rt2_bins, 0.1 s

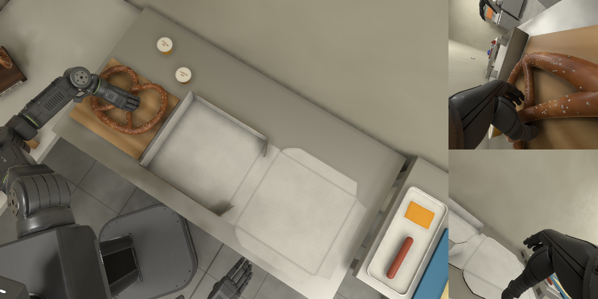R 408 -98 160, 53 31 -79, 68 39 62, 81, tips 13 -10 103, 18 89 104, 3 90 105, -11 90 102, -24 88 86. L 224 549 26, 35 21 -91, -53 85 0, 50, tips 12 -8 104, 18 -71 105, 3 -71 105, -11 -71 102, -23 -73 92. Base. Camera 425 57 1153, 6 19 -98, 95 -31 0

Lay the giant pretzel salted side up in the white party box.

0 128 128 128 128 128 128 0 128 128 128 128 128 128 128 128 128 128 128 128 128 128 128 129 128 126 128 128 128 96 128 128 128 128 128 128 128 128 128 128 128 128 128 128 128 128 128 128
